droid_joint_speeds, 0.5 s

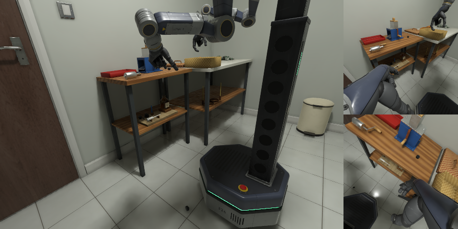R joints 57 53 -84 98 54 -88 36, 428 -187 970, -47 12 -88, 88 7 -46, 59, tips 15 10 124, 24 84 125, 6 84 125, -10 40 66, -21 39 60. L joints 54 6 11 85 43 -115 -63, 272 325 883, -22 -54 -81, -93 36 1, 72, tips 15 12 123, 15 -105 124, 6 -44 74, -10 -40 66, -22 -39 59. Torso joints 703. Base. Camera -243 877 950, 64 -67 -37, -74 -67 -6

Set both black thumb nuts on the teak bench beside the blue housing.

[-0.01, 0.00, 0.00, -0.01, 0.00, 0.00, 0.00, 0.38, 0.000, 0.000, 0.000, 0.000, 0.000, 0.000, 0.000, 0.000, 0.000, 0.000, 0.000, 0.000, 0.000, 0.000, 0.000, 0.00, 0.00, 0.00, 0.00, 0.00, 0.00, 0.00, 0.26, 0.000, 0.000, 0.000, 0.000, 0.000, 0.000, 0.000, 0.000, 0.000, 0.000, 0.000, 0.000, 0.000, 0.000, 0.000, 0.000, -0.158, 0.023, 0.000]
